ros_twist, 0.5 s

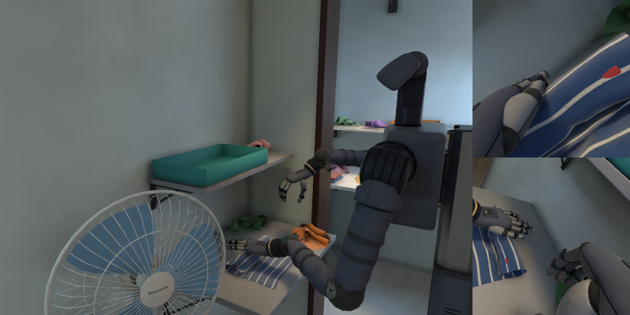R 472 -175 953, 13 12 -98, 71 68 18, 51, tips 14 14 124, 21 80 125, 4 80 125, -12 81 122, -28 83 109. L 552 58 754, 47 -2 -88, -88 2 -47, 27, tips 50 -105 74, 26 -141 100, 5 -154 102, -17 -142 101, -40 -122 86. Base. Camera -50 1109 1419, 52 -83 -21, -85 -53 0

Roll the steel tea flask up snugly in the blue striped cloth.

right_twist: {linear: {x: 0.000, y: 0.000, z: 0.000}, angular: {x: 0.00, y: 0.00, z: 0.00}}
right_gripper: {position: 0.052}
right_thumb: {thumb_x: 0.000, thumb_y: 0.000, thumb_z: 0.000}
right_index: {index_x: 0.000, index_y: 0.000, index_z: 0.000}
right_middle: {middle_x: 0.000, middle_y: 0.000, middle_z: 0.000}
right_ring: {ring_x: 0.000, ring_y: 0.000, ring_z: 0.000}
right_little: {little_x: 0.000, little_y: 0.000, little_z: 0.000}
left_twist: {linear: {x: -0.029, y: -0.001, z: -0.001}, angular: {x: 0.00, y: 0.00, z: 0.00}}
left_gripper: {position: 0.027}
left_thumb: {thumb_x: -0.004, thumb_y: -0.002, thumb_z: 0.000}
left_index: {index_x: 0.000, index_y: 0.000, index_z: 0.000}
left_middle: {middle_x: 0.000, middle_y: 0.000, middle_z: 0.000}
left_ring: {ring_x: -0.002, ring_y: 0.000, ring_z: 0.000}
left_little: {little_x: 0.000, little_y: 0.000, little_z: 0.000}
cmd_vel: {linear: {x: 0.000, y: 0.000}, angular: {z: 0.000}}
